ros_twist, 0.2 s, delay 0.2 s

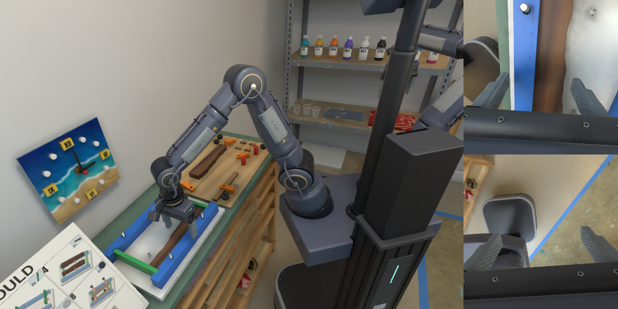R 312 -317 1136, 0 0 -100, 0 -100 0, 110. L 6 597 940, 0 0 -100, 63 78 0, 86. Base. Camera -591 507 1591, 82 -12 -56, -20 -98 -7

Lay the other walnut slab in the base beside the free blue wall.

right_twist: {linear: {x: 0.000, y: 0.000, z: 0.000}, angular: {x: 0.00, y: 0.00, z: 0.00}}
right_gripper: {position: 0.110}
left_twist: {linear: {x: 0.162, y: -0.054, z: 0.051}, angular: {x: 0.00, y: 0.00, z: 0.00}}
left_gripper: {position: 0.058}
cmd_vel: {linear: {x: 0.000, y: 0.000}, angular: {z: 0.00}}
